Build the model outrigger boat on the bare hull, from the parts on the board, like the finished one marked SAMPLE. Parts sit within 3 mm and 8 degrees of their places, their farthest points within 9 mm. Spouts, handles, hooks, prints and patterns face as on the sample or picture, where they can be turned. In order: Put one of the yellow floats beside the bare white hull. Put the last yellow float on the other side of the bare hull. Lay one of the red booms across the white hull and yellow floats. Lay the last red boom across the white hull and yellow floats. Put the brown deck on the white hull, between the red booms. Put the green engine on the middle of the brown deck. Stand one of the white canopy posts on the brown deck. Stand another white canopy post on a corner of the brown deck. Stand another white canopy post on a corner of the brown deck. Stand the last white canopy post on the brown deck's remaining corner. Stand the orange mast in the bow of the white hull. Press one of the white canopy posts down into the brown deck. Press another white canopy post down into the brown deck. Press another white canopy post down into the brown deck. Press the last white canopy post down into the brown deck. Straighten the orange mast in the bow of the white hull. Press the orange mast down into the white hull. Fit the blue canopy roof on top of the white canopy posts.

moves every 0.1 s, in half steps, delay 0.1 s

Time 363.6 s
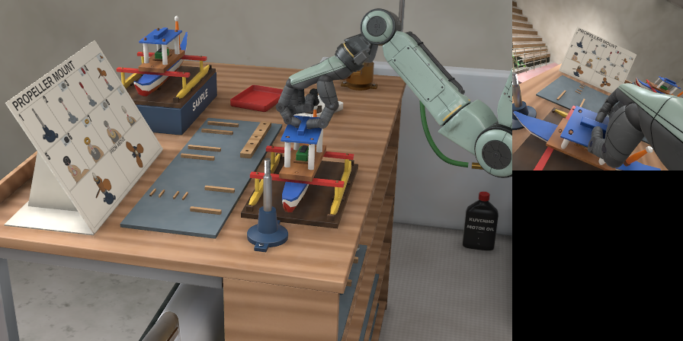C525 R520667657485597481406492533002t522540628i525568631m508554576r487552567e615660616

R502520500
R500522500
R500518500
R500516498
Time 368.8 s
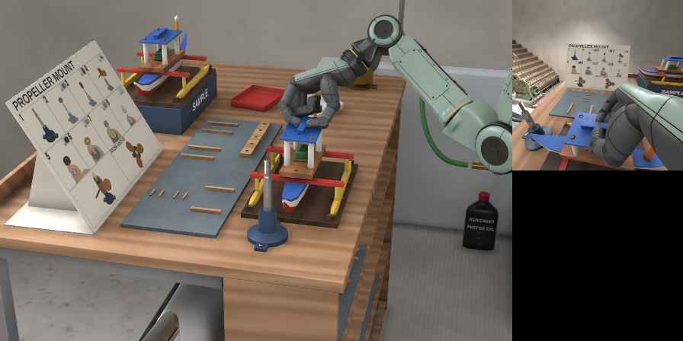C525 R520666655475583450408496539002t521540628i524568631m508554576r487552567e617660619

R504500499
R504500501
R503500504
R501502504
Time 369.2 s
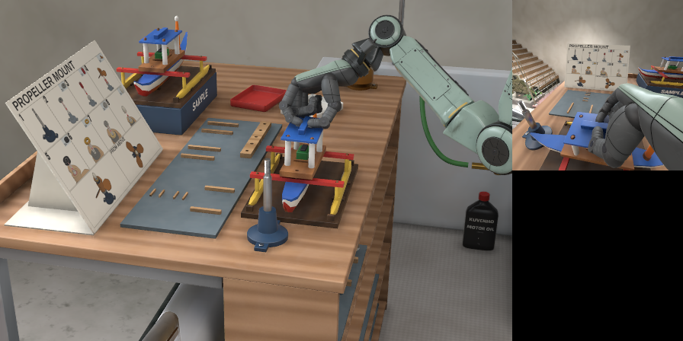C525 R521666655475583450408496539002t522540628i524568631m508554576r487552567e617660619

R499502504
R497500505498500500500
R496500501
R496502499
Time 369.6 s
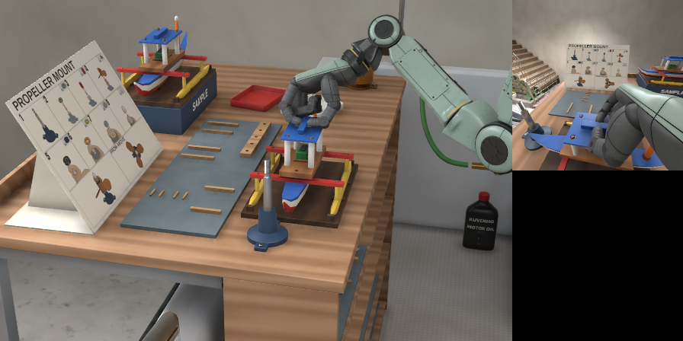C525 R520666656475583449408496539002t522540628i524568631m508554576r487552567e617660620

R500504498
R502508498t502508497i501494498m500500499
R502512498t502507497i501495498
R500514500i501494497
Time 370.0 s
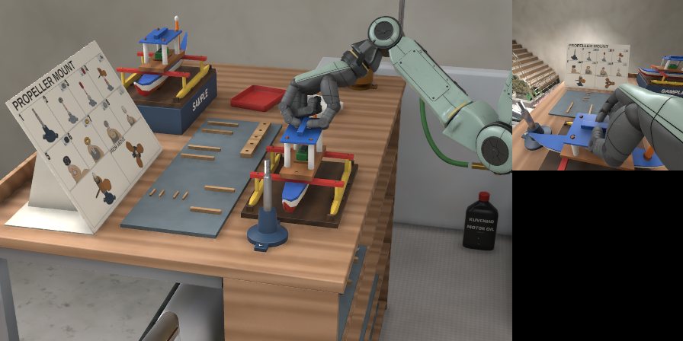C525 R520667655475583450408496539002t522540627i524569632m508554576r487552567e617660619

R500516500t501508497i501492496
R500518498i502491495
R500516498
R500514498t500507498i502491494
R500512498
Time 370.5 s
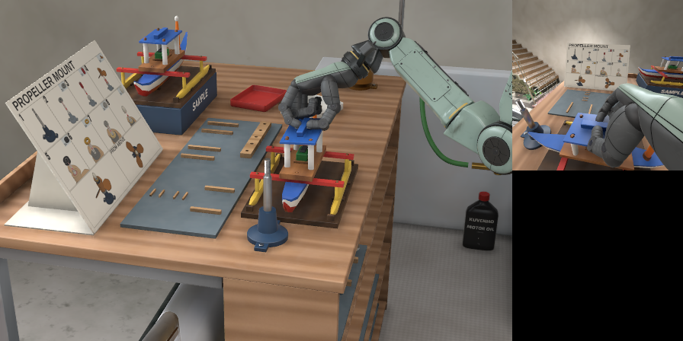C525 R520667655475583450408495539002t523541627i525569632m508554575r486552567e617660619

hold
hold
R500500498
R500490498
R498484500
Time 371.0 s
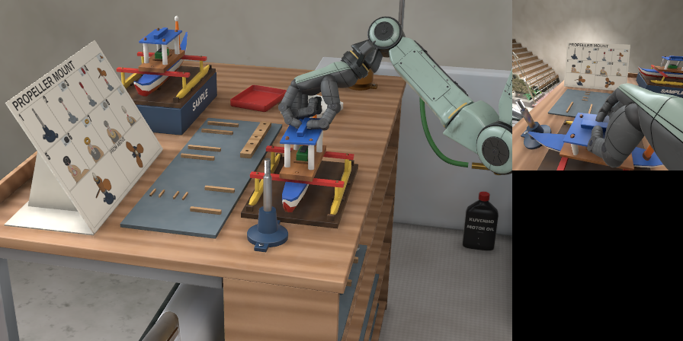C525 R521667655475583450408496539002t523540627i524569631m508554575r486552567e617660619

R500484500t501505498i501494497
R502488498
R500492498
R500496500
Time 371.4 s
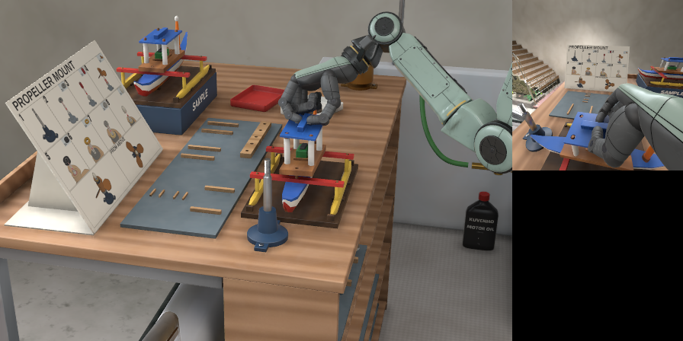C525 R520664655475583449408496539002t522540628i524568631m508554575r487552567e616660620

Rt501506498i501493497
Rt502507497i502492496
Rt502508497
Rt502510496i502491495
hold
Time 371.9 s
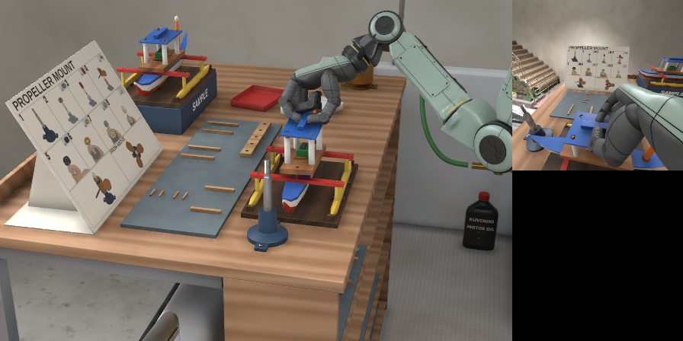C525 R520664655475582449408496539002t522540628i525568631m508554575r487552567e616660620

hold
R500504500496498501500
R500508502492496503500
R500506502492496503500
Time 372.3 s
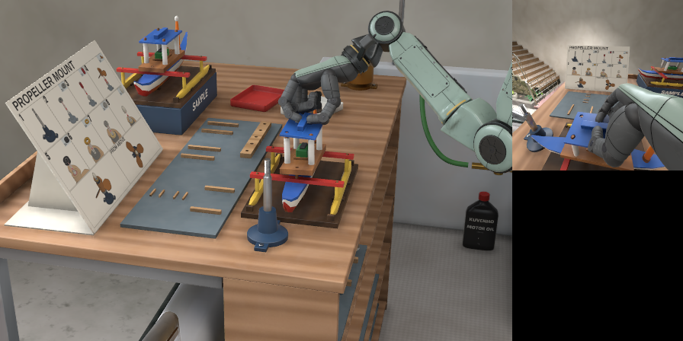C525 R520664655475582448408496538001t522541628i525568631m508554575r487552567e616660620

R500504500
R498506500
R496506501
R496504499
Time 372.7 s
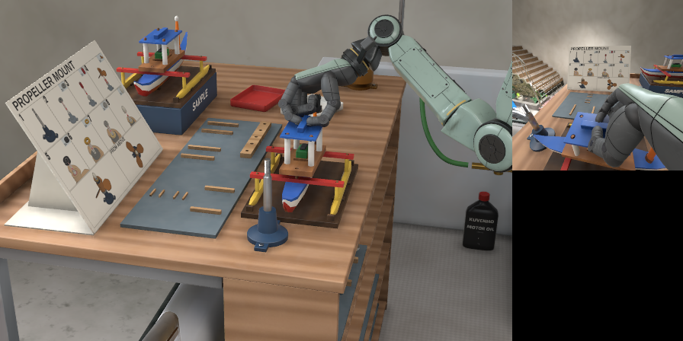C525 R520665655475580445407496537001t522541628i525568631m508554575r487552567e616660621

R499504496
R501504496
R503504495
R506504499
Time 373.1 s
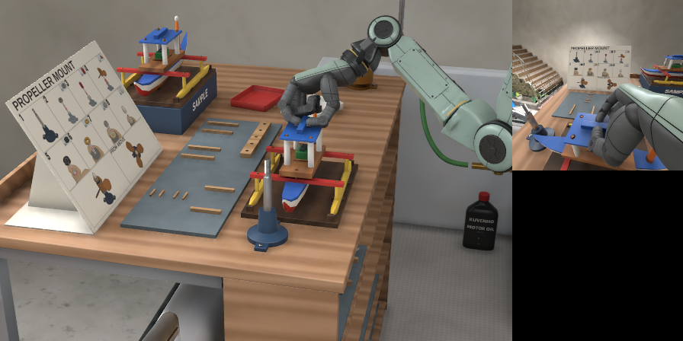C525 R520666655475580446407495537001t522541628i525568632m508554575r487552567e616660620

R506504501
R505504503
R501504506
R499506504
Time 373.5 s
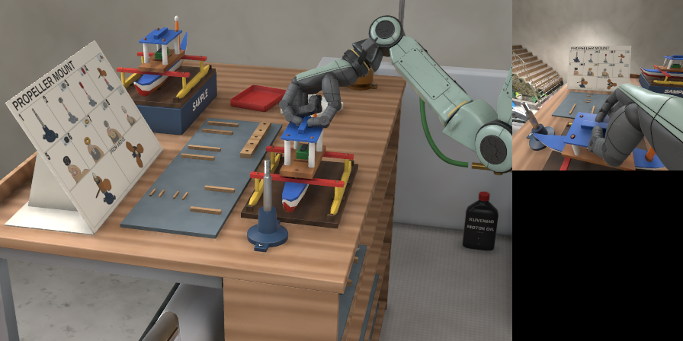C525 R521666655475580446407495537001t522541628i525568632m508554575r486552567e617660620

R496506503
R496506501t502510496i501491496
R496506499
R497508496
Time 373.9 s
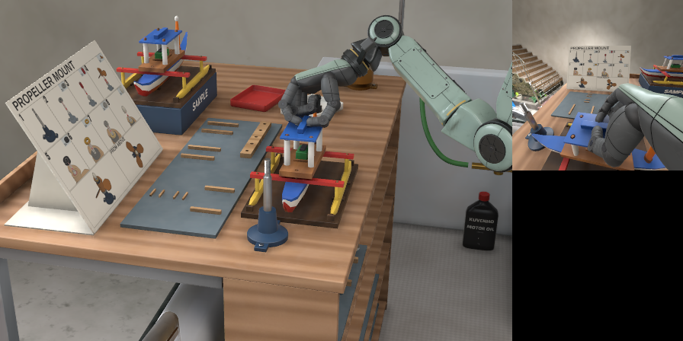C525 R520666656475581446407495537001t522541628i525568632m508554575r486552566e616660621

R501512496
R504516497
R502520498
R502524500
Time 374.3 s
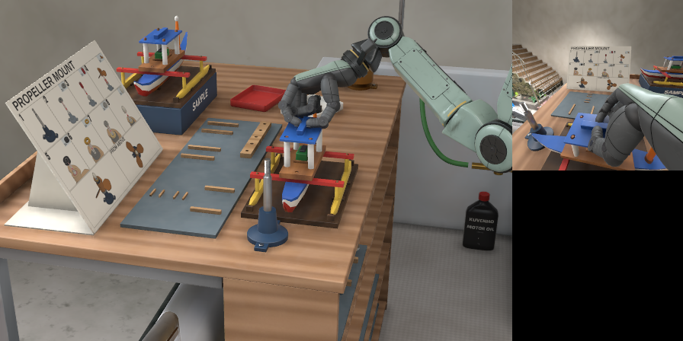C525 R520666655474581447407494536001t522541628i524569632m508554575r486552566e616660620

R502526500t501509496i502489493
R500524498
R500520498
hold
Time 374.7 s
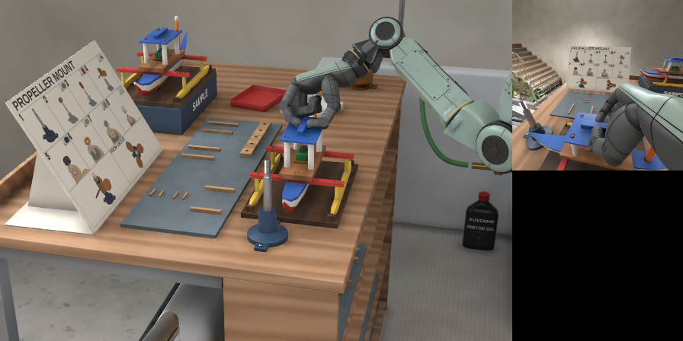C525 R520666656474582449407493536001t523541628i524568632m508554575r486552566e617660620

hold
hold
R500508498
R500496498
R500490498
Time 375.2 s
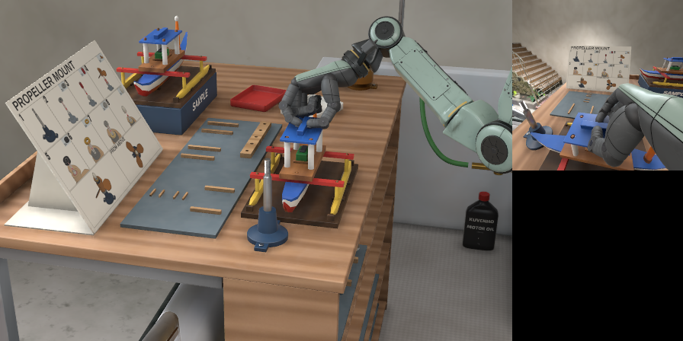C525 R521666656475582448407494537001t522541628i524568632m508554575r486552566e616660620

R500488498
R502488498
R502492500
R500496500
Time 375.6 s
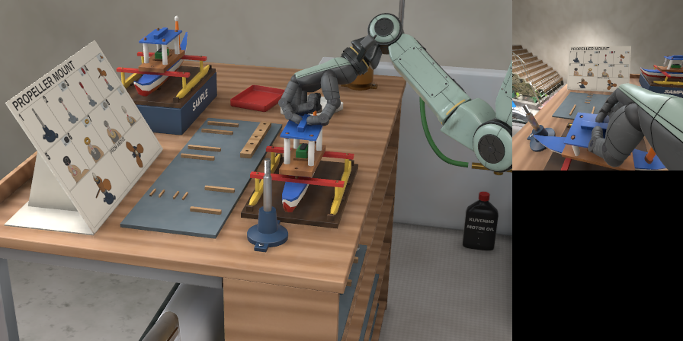C525 R521664655475580446407496537001t522541628i524568632m508554575r487552567e616660621

R498498500
hold
hold
hold
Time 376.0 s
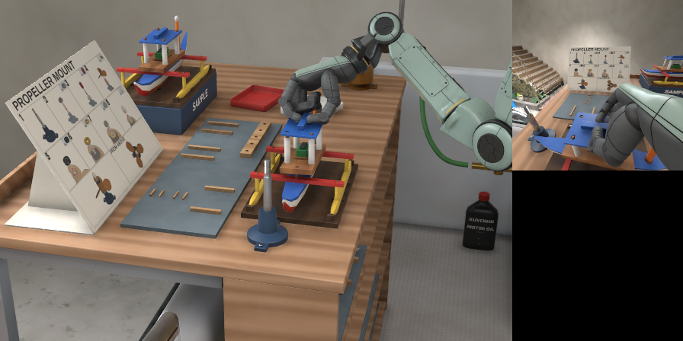C525 R520664655475580445407496537001t522541628i524568632m508554575r487552567e616659621

R500502500
R500504500
R502504500
R502504500
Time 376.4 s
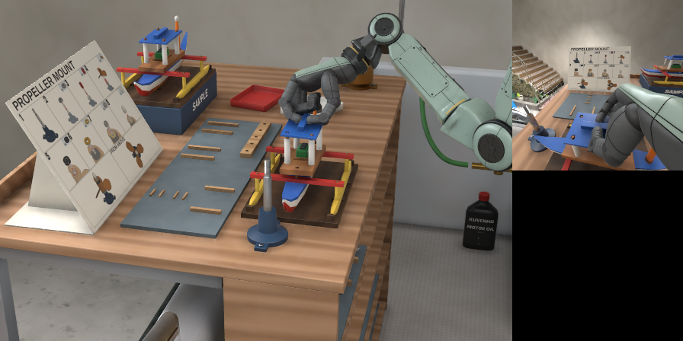C525 R520664655475580445407496537001t522540628i524568632m508554575r487552567e616660621

R500506500
R500508500t502509496i502490495
R500508500
R500508500
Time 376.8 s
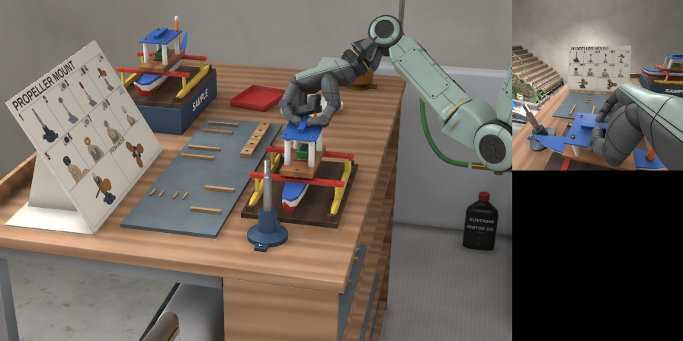C525 R520665655475580445407496537001t522541628i524568632m508554575r487552567e616660621

R500508500
R500510500
hold
hold
